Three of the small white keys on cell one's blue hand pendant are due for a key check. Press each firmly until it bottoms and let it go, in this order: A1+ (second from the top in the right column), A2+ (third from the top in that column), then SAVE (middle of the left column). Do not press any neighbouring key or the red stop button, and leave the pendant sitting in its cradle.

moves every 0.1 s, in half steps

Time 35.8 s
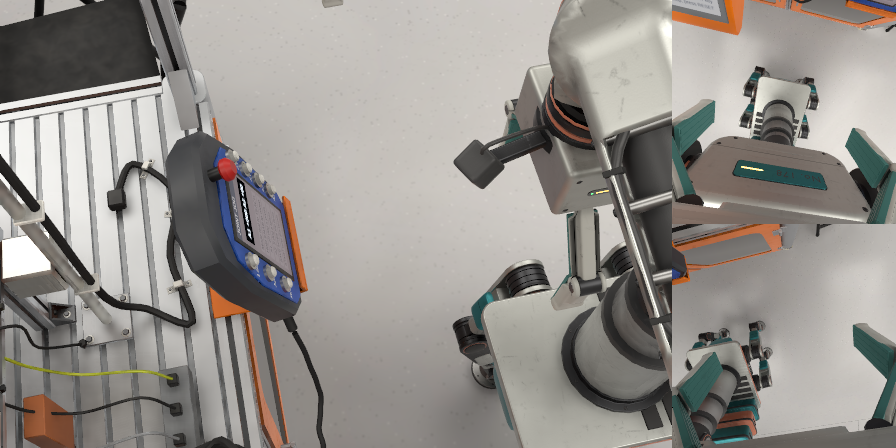C563 R491694446500600500482500598144e549663496 L540663332500600500482500598144e564630258

hold
Le488510501
Le471524502
Le455536504
Le448542508
Le449544510
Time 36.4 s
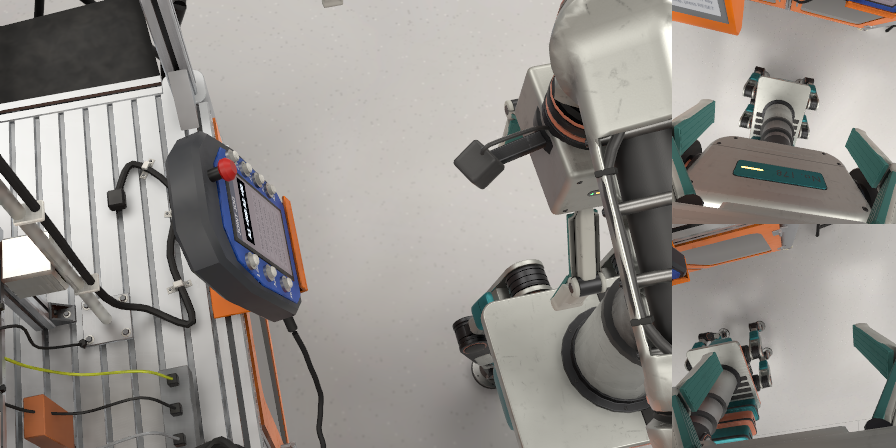C563 R490694446500600500482500598144e549663496 L540663332500600500482500598144e559634258

Le452542514
L499502502500500500460e457538516
L485514513500502506460e460536520
L468530528499504513460
L447550548498506521500
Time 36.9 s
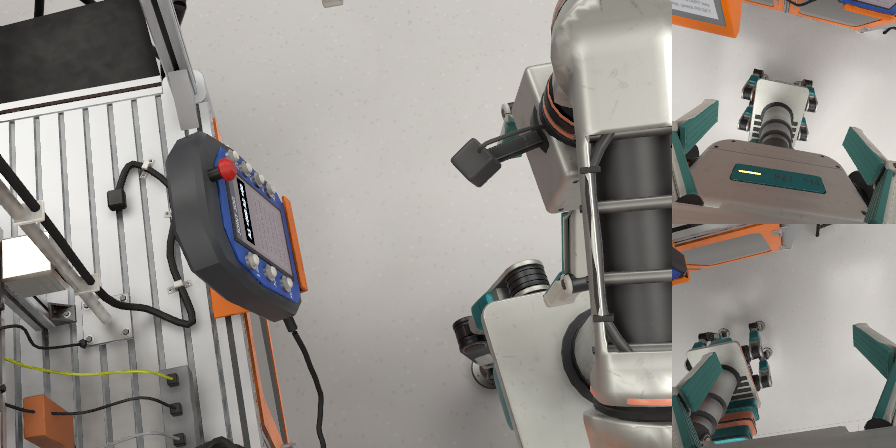C563 R491694446500600500482500598144e549663496 L538665334498600500483499599129e550641261

L427564564500508529460
L417574573499510534460
L412578577500512537460e450558551
L410580577500512537460
L408580580500512537460
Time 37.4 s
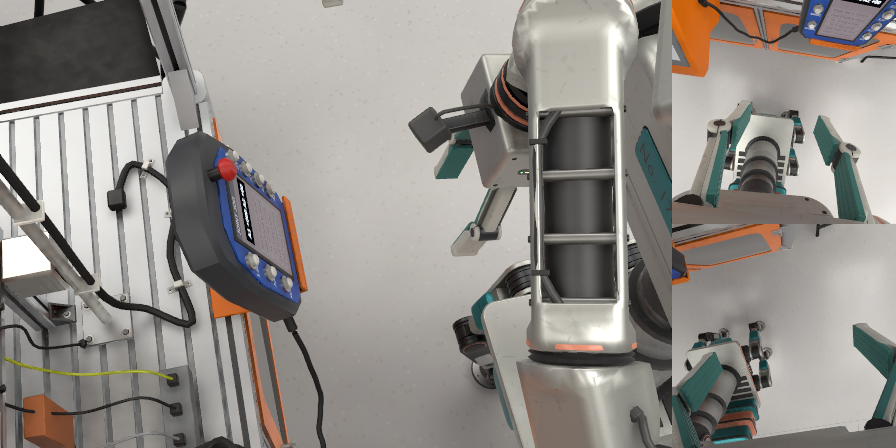C563 R491694446500600500482500598144e549663496 L523678347477597500489498599065e541651271

L406580579500512537460
L408580578500512537460
L408580578501512539468e466564549
L407580576501512539500e465570545
L405580577501514539500
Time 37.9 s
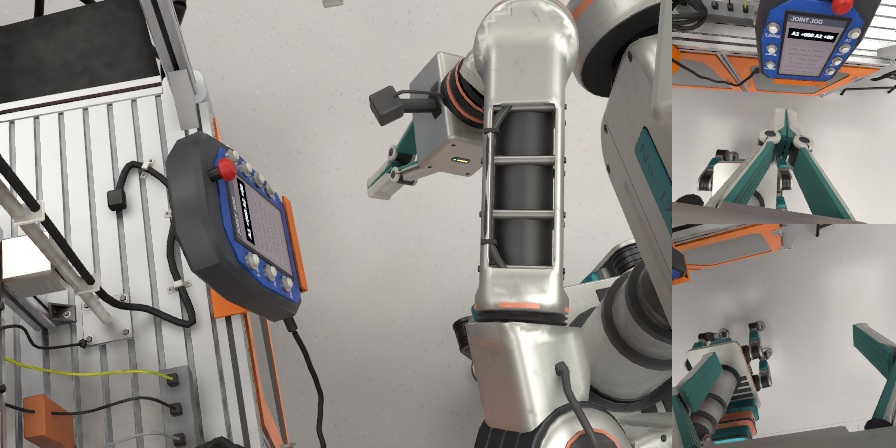C563 R491694446500600500482500598144e549663496 L505694361455589501498497600000e534662280

L405578577501514539500
L405578577501514539500
L405578577501512539500
L405580575500512537500e488550539
L406578572500512537500e495530541
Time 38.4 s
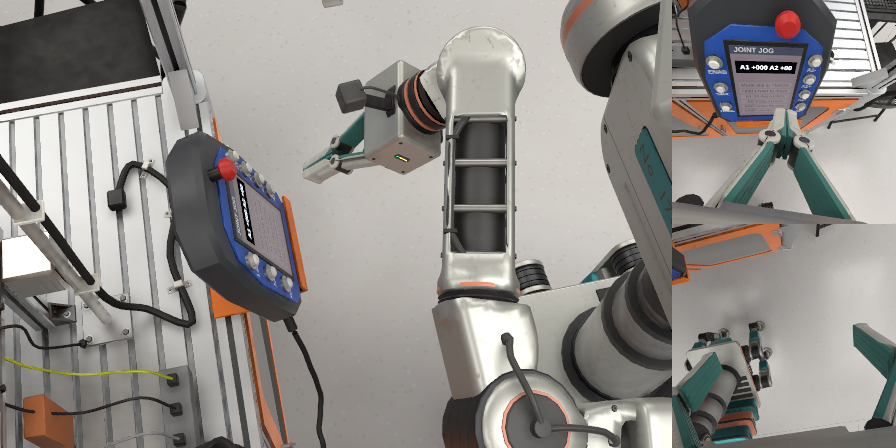C563 R490694446500600500482500598144e549663496 L487709376434575505506498600000e530674289

L417568565500512535500e500516535
L432556553500510529500e500516529
L453538534502508520500e499512519
L474520518e498510509
hold
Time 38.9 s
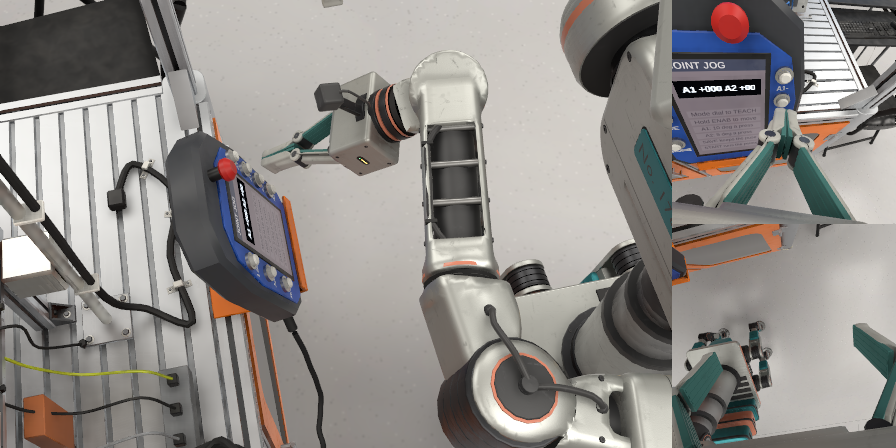C563 R491694446500600500482500598144e549663496 L474719386423563509512500599000e530677295

hold
hold
hold
L487504499
L477508498
L468512497
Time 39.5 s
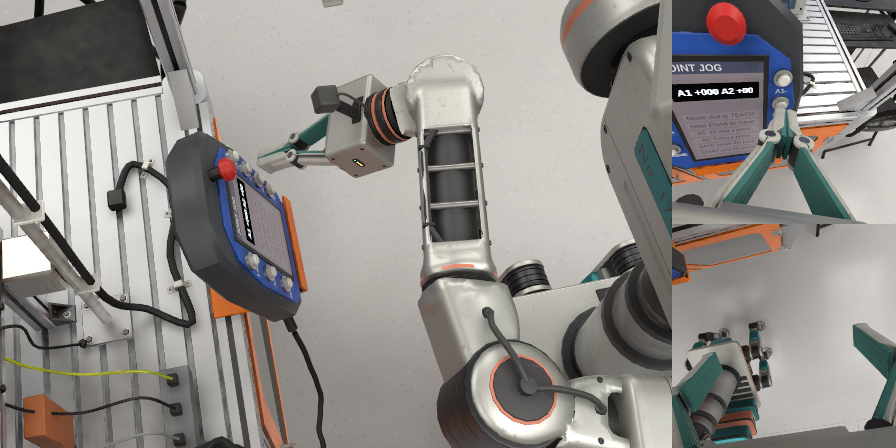C563 R491694446500600500482500598144e549663496 L473720386422562510513500599000e530678295

L468514497
L470512496
L476508496
L482506497
hold
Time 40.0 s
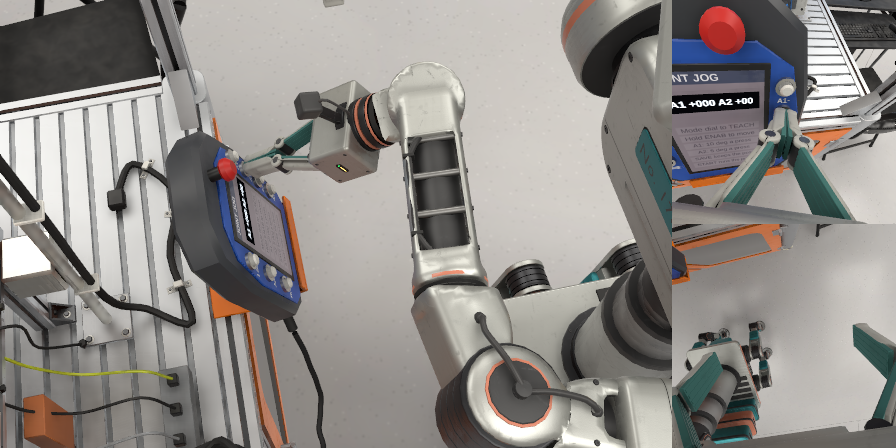C563 R491694446500600500482500598144e549663496 L468721385423562510513500599000e529680295

hold
hold
L502498499
L518496503
L531506506e501500504
L540522508e497518505
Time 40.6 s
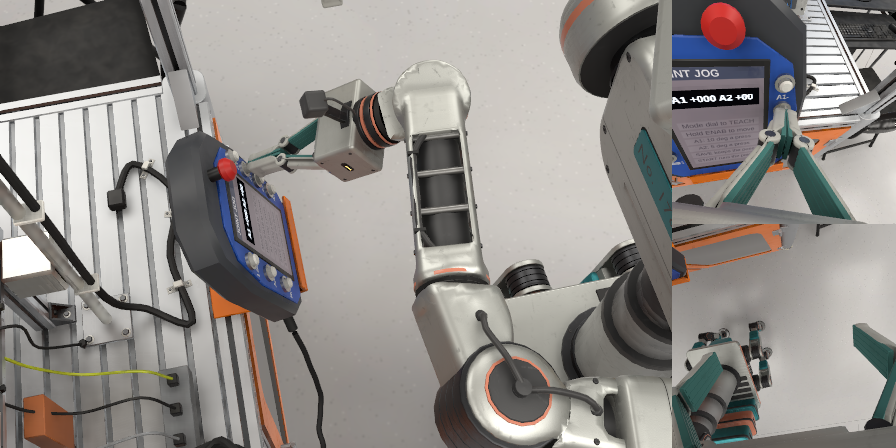C563 R490694446500600500482500598144e549663496 L471722386422562510513500599000e529679295

L533540505e494532502
L518550503e493540504
L498544499e494532500
L485532498
L478518496
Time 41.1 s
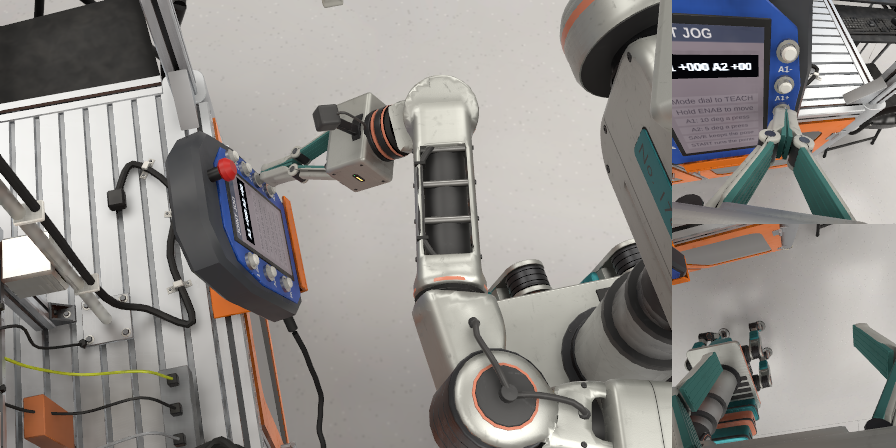C563 R491694446500600500482500598144e549663496 L473729386422562510513500599000e528685295

L476512496
L482508497
hold
hold
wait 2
L504500501
